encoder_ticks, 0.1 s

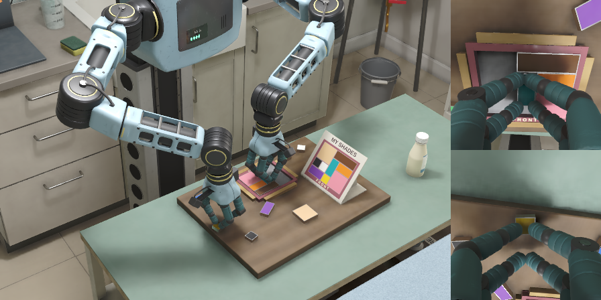R joints 80 63 -100 104 -95 69 41, 448 -266 44, 0 10 -99, -100 -2 0, 5, tips 18 -11 129, 19 10 129, -19 6 128, -19 -8 128. L joints 86 0 -107 81 -92 73 -14, 410 -78 49, 0 0 -100, -11 -99 0, 0, tips 19 5 128, 19 -9 131, -19 -10 130, -19 10 131. Torso joints 635. Base. Camera 1294 -1113 1154, -56 56 -61, 71 71 0
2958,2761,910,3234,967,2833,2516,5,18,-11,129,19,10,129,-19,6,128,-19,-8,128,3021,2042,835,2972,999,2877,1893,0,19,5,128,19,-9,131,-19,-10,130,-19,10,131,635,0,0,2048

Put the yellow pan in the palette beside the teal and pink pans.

2957,2760,910,3233,968,2833,2514,0,18,-7,128,19,3,126,-19,3,127,-19,-4,127,3021,2041,835,2970,998,2875,1891,0,19,11,130,19,-8,129,-19,-9,129,-19,8,129,635,0,0,2048
